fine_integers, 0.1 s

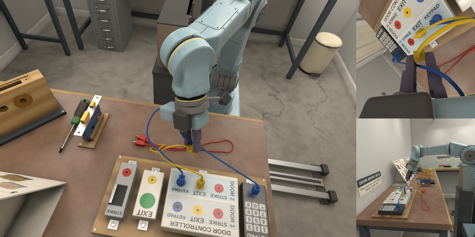R -45 -524 180, 22 -40 -89, -80 46 -40, 13. Base. Camera -69 -793 598, -4 63 -78, 99 14 6
-4515,-52372,17952,-14629,26824,-7309,1348,0,0,0

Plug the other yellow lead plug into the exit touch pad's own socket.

-8021,-52892,18028,-16818,26610,-8063,19,23,1,9
